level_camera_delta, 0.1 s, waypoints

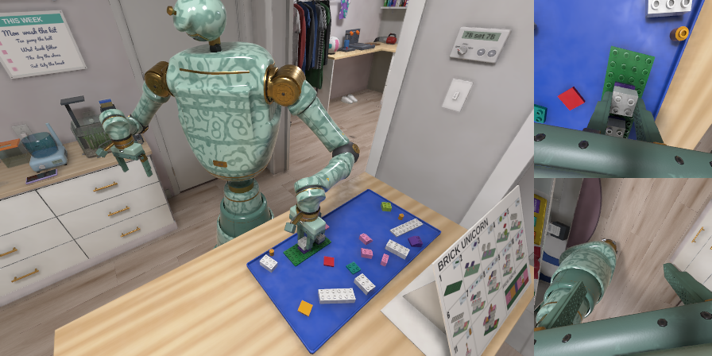R -538 538 796, 1 100 3, -95 0 32, 110. L 103 637 509, 0 100 -1, -57 1 82, 30. Base. Camera 686, -2 60 80, 100 3 0

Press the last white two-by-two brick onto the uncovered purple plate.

R500500501 L500503500500500500490 B500500500
